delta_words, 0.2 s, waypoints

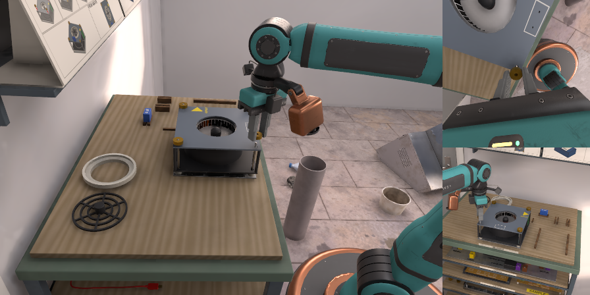R 117 411 676, 0 100 0, 80 0 60, 25. Camera 560, 4 56 83, 100 -7 0

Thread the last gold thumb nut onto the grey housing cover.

R down 6 close 8
